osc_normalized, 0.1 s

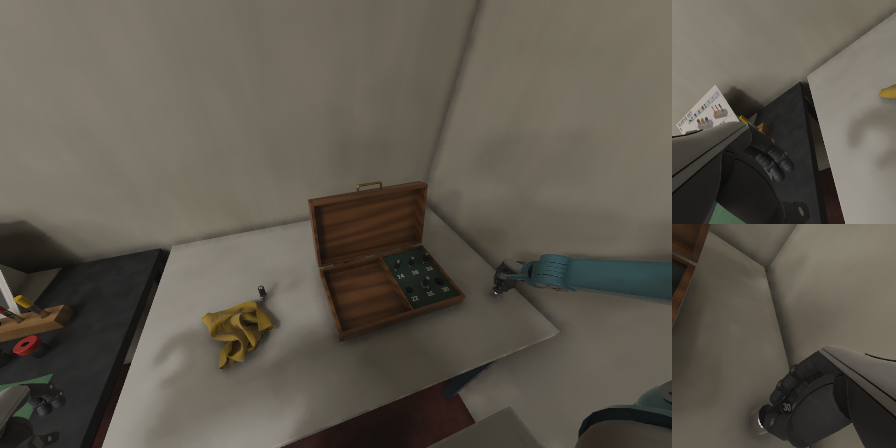R 359 -633 850, 0 0 -100, 77 -64 0, 11, tips 16 35 124, 23 60 125, 6 62 125. L 345 407 945, 8 4 -100, -92 -37 -9, 36, tips 15 -22 124, 24 -72 125, 6 -72 125. Base. Camera 128 -26 1439, 73 -23 -64, -31 -95 0

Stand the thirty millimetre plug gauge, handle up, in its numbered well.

[0.000, 0.000, 0.000, 0.000, 0.000, 0.000, 1.00, 0.000, 0.000, 0.000, 0.000, 0.000, 0.000, 0.000, 0.000, 0.000, 0.000, 0.000, 0.000, 0.000, 0.000, 0.000, 0.25, 0.000, 0.000, 0.000, 0.000, 0.000, 0.000, 0.000, 0.000, 0.000, 0.000, 0.000, 0.000]
